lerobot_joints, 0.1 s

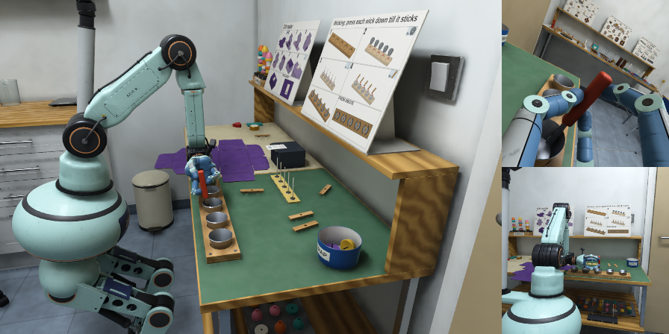R joints -9 35 133 -82 94 -89, 296 -197 112, 0 -100 3, -100 0 -1, 27, tips 0 -11 147, 20 17 148, -24 13 148. Torso joints 152. Base. Camera 249 -1064 503, 19 91 -38, 98 -21 -1
{"j1.pos": -8.7, "j2.pos": 35.0, "j3.pos": 133.4, "j4.pos": -81.6, "j5.pos": 93.5, "j6.pos": -89.4, "grip.pos": 19, "thumb_x.pos": 0.0, "thumb_y.pos": -10.9, "thumb_z.pos": 146.7, "index_x.pos": 20.4, "index_y.pos": 17.4, "index_z.pos": 147.8, "middle_x.pos": -24.0, "middle_y.pos": 12.7, "middle_z.pos": 148.1, "t1.pos": 152.1, "forward.pos": 0.0, "left.pos": 0.0, "turn_left.pos": 0.0}

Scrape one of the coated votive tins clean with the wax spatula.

{"j1.pos": -6.6, "j2.pos": 35.5, "j3.pos": 130.0, "j4.pos": -83.8, "j5.pos": 93.4, "j6.pos": -92.6, "grip.pos": 9, "thumb_x.pos": 0.0, "thumb_y.pos": 7.6, "thumb_z.pos": 135.1, "index_x.pos": 16.0, "index_y.pos": 0.6, "index_z.pos": 143.5, "middle_x.pos": -18.3, "middle_y.pos": 0.8, "middle_z.pos": 144.5, "t1.pos": 152.1, "forward.pos": -0.1, "left.pos": 0.2, "turn_left.pos": 0.0}
